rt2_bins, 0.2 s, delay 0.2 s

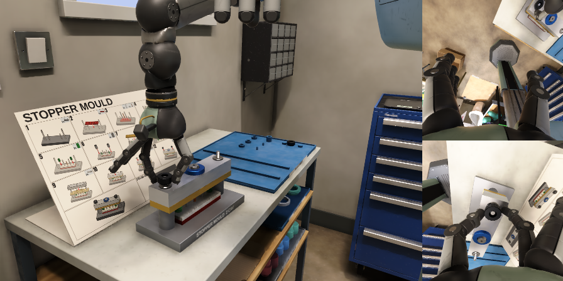R 542 51 145, 0 -1 -100, 100 -8 0, 30, tips 0 -24 146, 23 104 128, 0 24 152, -23 103 128. L 372 242 446, 0 0 -100, 0 -100 0, 126, tips 0 76 145, 23 -74 147, 0 -74 147, -23 -74 147. Base. Camera 355 640 418, 15 -94 -31, -99 -15 1

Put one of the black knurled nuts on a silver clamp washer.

0 128 128 128 128 128 128 171 128 122 127 128 128 128 128 130 125 128 128 128 128 128 128 128 128 128 0 128 128 128 128 128 128 128 128 128 128 128 128 128 128 128
